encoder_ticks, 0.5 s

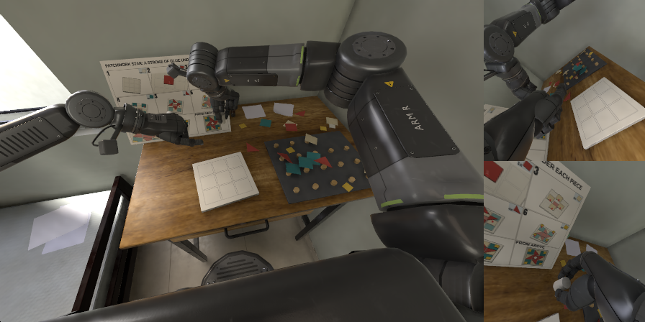R joints 104 12 -100 83 -109 89 -81, 545 -27 1117, -5 4 -100, 88 -48 -6, 15, tips 15 30 124, 23 60 125, 6 60 125, -10 43 56, -22 42 51. L joints 87 54 -84 112 109 -48 -29, 420 94 1112, 8 -20 -98, -19 96 -22, 0, tips 54 -100 78, 23 -47 56, 6 -38 56, -12 -36 54, -29 -44 67. Torso joints 388. Base. Head -10 52. Camera 67 -12 1473, 60 -11 -79, -17 -98 0
3227,2186,910,2989,808,3063,1130,15,15,30,124,23,60,125,6,60,125,-10,43,56,-22,42,51,3037,2667,1093,3319,3294,1503,1713,0,54,-100,78,23,-47,56,6,-38,56,-12,-36,54,-29,-44,67,388,0,0,2048,1933,2640

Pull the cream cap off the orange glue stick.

3147,2178,836,3005,698,3002,1210,1,16,48,118,22,52,123,6,52,121,-11,42,57,-21,41,51,3012,2699,1095,3278,3456,1447,1778,0,54,-100,78,23,-49,55,5,-41,54,-12,-38,52,-29,-45,65,388,0,0,2048,1934,2638
